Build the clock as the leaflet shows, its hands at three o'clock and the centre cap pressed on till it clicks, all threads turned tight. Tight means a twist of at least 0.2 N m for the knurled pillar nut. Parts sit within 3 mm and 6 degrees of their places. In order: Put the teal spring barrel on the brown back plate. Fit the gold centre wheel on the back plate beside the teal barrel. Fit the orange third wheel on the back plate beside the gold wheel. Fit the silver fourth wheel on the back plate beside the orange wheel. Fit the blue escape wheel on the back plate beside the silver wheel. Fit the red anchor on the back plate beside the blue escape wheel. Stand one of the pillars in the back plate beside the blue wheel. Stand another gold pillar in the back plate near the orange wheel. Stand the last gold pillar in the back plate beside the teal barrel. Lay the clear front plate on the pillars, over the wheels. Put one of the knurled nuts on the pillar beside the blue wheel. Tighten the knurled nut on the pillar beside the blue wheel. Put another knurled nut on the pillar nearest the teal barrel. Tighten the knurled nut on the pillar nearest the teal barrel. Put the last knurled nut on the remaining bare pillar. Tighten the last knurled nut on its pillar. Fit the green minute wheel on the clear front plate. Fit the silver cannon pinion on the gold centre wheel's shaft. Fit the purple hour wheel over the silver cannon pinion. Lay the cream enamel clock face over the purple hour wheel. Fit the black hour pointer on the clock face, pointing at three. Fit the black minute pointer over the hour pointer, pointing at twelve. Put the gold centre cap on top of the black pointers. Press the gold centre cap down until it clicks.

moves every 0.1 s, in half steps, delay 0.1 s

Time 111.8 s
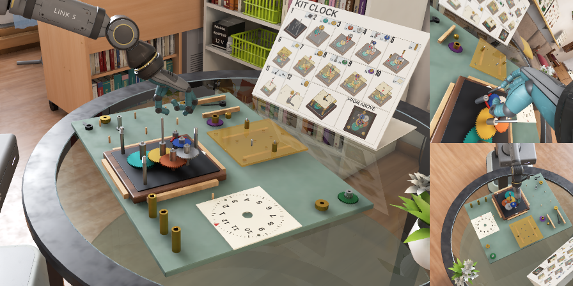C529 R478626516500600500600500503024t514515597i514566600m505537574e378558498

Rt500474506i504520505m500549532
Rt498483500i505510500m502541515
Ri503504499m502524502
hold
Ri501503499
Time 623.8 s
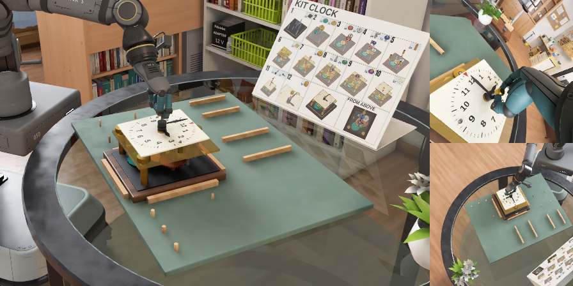C529 R471621503499600500550500413005t515526590i515549591m506537555e380570544

R500504500
R500506500
R500510500
R500510500
hold
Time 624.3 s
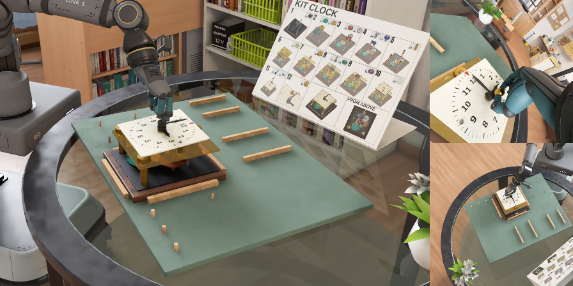C529 R471623503499600500550500413005t515526590i515549591m506537555e380570544

hold
hold
hold
hold
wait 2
R500502500
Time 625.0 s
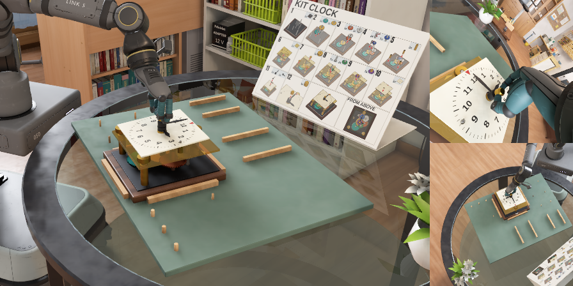C529 R471624503499600500550500413005t515526590i515549591m506537555e380571544

R500506500
hold
hold
hold
hold
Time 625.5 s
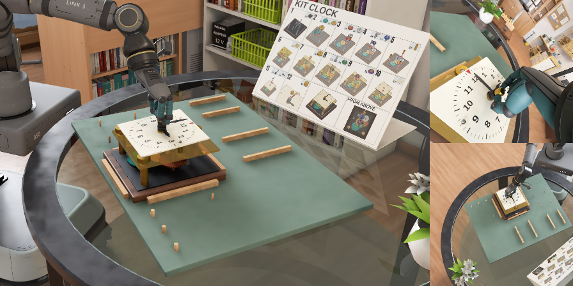C529 R471624503499600500550500413005t515526590i515549591m506537555e380571544

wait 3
Rt500502499i500498499
Rt499500500i500499500
Rt500499500i500501500
Rt500498500i500502500
Rt500497500i500503500
Rt500497500i500503500
R500500500t499494500i499508500m500500503
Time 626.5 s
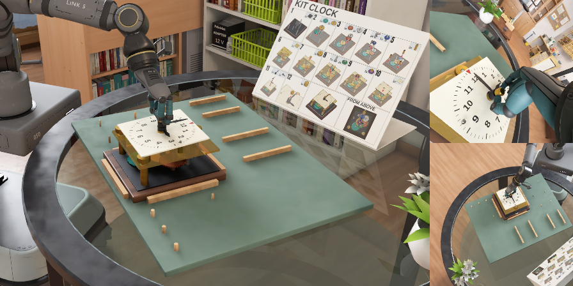C529 R471624503499600500550500413009t515523590i515552592m506537555e380571544

Rt499497500m500500505
hold
Rm500500504
R500488500
R500466500m499500502
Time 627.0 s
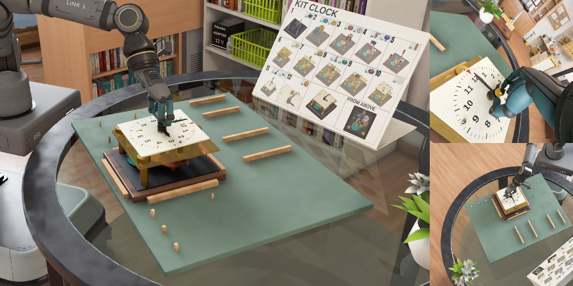C529 R471624503499600500550500413016t514519590i514559592m506537560e380571544

R500448502
R499440504
R499450504m500500501
R500468502
hold
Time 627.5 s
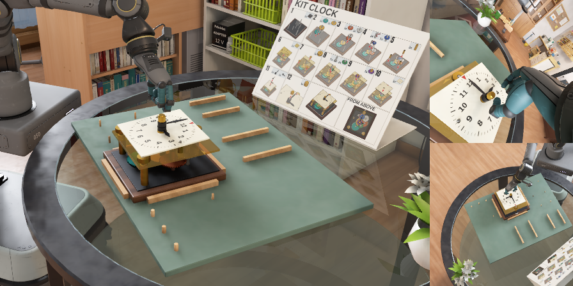C529 R471615504499600500550500413016t514520590i514559592m505537562e380569545

hold
R500500500
hold
hold
Rt511506502i500506502m500500504
Rt531520500i500526507m499507525
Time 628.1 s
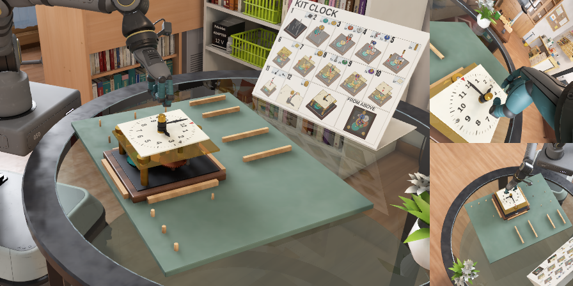C529 R471614504499600500550500413016t516520591i514560592m505537563e380569545

Rt540537491i503548500m498543542
Rt532549478i505549491m498580527
Rt507551471i507533486m500581501
Rt492537477i506513491
Rt491519487i504506494
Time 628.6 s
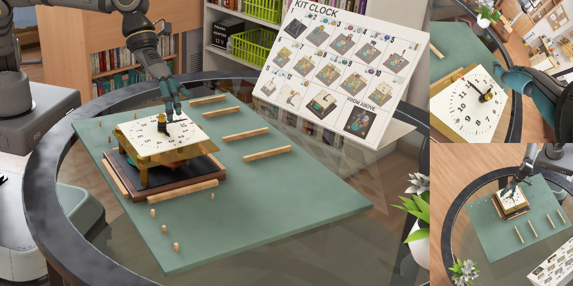C529 R471614504499600500550500413027t558575570i519615587m503615598e380569545

Rt495503499i499495505m500502498
Rt497488509i493469519m499470514
Rt490475512i492441523m500428505
Rt480465507i496433513m501421476
Rt473463497m502444461
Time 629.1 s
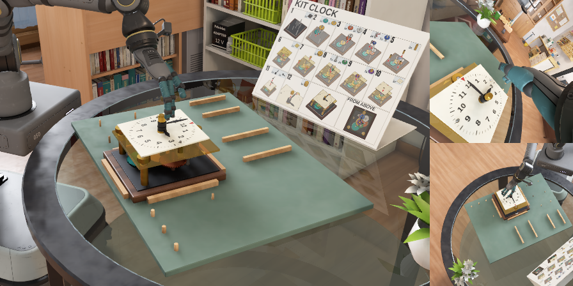C529 R471614504499600500550500413000t544571574i514579607m503574604e380569545

Ri501477497
Rt487484495i499495499
Ri500499500m500499494
R500502500t497497498i500496499m500500496
R500512500
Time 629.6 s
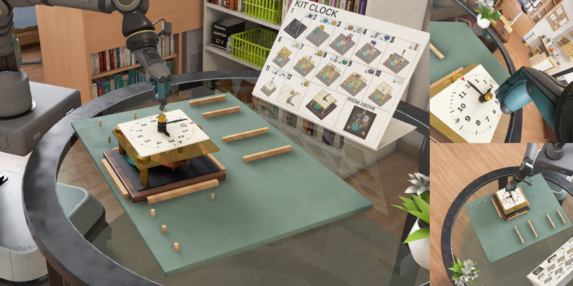C529 R471614504499600500550500413000t519538568i514544606m505537563e380569545

R498522502
R498526502
R498522502
R500518500
R500516500
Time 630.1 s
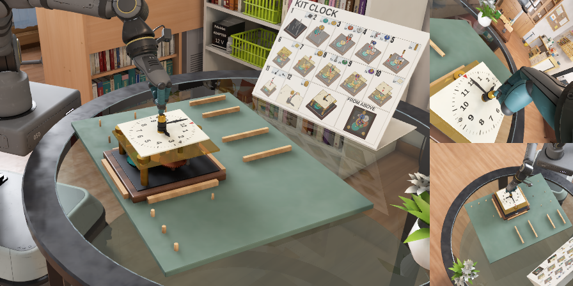C529 R471617504500600500550500413000t518537567i514540605m505537562e379569545

R500516500502500500500
hold
hold
hold
R500506500
R500496500i500501500
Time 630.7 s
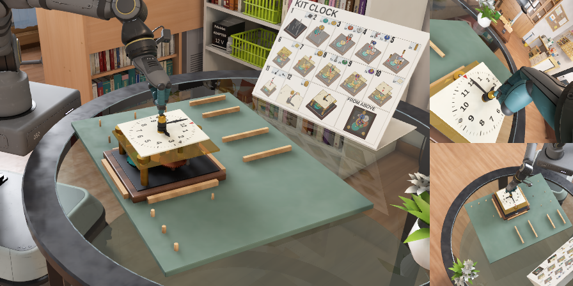C529 R471618504501600500550500413000t518537567i515540604m505537562e379569545

R500482500
R502472498
R502472500
hold
Ri500501501
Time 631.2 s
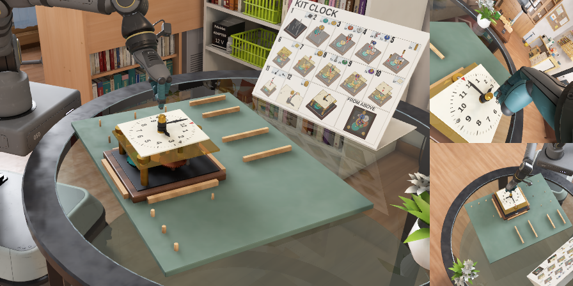C529 R471614504500600500550500413000t518537567i515538604m505537562e379569545

hold
hold
hold
hold
R485482509
R471464519
